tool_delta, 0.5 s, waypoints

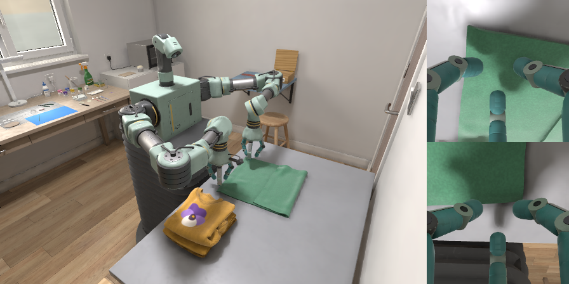R 12 654 830, 0 100 0, -89 0 -46, 35, tips 0 -25 147, 21 13 147, -22 13 147. L 164 656 1010, -2 100 -4, 98 3 20, 35, tips 0 26 147, 22 -13 147, -22 -13 147. Base. Camera 1483, -1 50 87, 100 2 0

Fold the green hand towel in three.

R499499513500500500501t500500500i500500500m500500500 L523477510496504467499t500499500i499501500m501501500 B500500500
